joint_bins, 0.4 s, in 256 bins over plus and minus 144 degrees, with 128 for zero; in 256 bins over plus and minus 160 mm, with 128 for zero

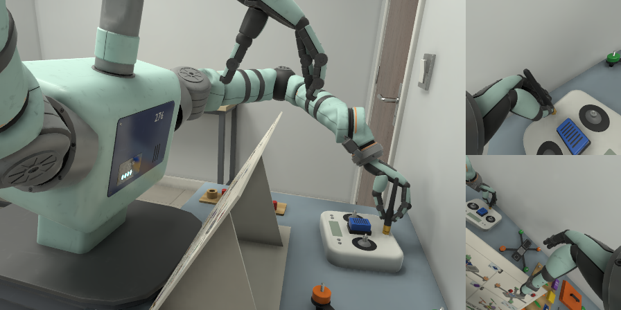R joints 148 74 -78 127 -105 112 -131, 357 -111 357, -8 0 -100, 100 0 -8, 81, tips 13 -10 103, 18 89 104, 3 90 105. L joints 81 76 -72 113 76 -52 89, 568 185 76, -1 -36 -93, -100 1 1, 7, tips 13 -31 104, 21 -50 105, 5 -50 105. Torso joints 165. Base. Camera 428 -504 402, -25 91 -32, 96 28 4

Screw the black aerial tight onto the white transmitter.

128 128 128 128 128 128 128 255 128 128 128 128 128 128 128 128 128 125 122 134 109 174 121 62 0 128 129 128 128 128 128 128 129 128 128 128 128 128
